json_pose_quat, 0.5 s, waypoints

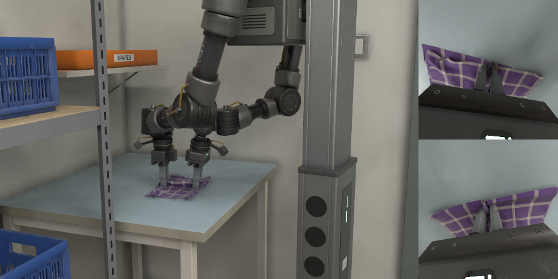R 311 59 795, 12 3 -99, -27 96 -1, 10. L 420 92 794, -1 -1 -100, 30 -95 1, 10. Base. Camera -532 1389 1236, 50 -85 -18, -86 -51 -1
{"right": {"position": [0.311, 0.059, 0.795], "rotation": [0.062, -0.139, 0.988, 0.005], "gripper": 0.010}, "left": {"position": [0.420, 0.092, 0.794], "rotation": [0.006, 0.988, 0.152, -0.005], "gripper": 0.010}, "base": [0.000, 0.000, 0.000]}

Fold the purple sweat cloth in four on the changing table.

{"right": {"position": [0.311, 0.058, 0.795], "rotation": [0.062, -0.152, 0.986, 0.006], "gripper": 0.005}, "left": {"position": [0.420, 0.093, 0.796], "gripper": 0.005}}
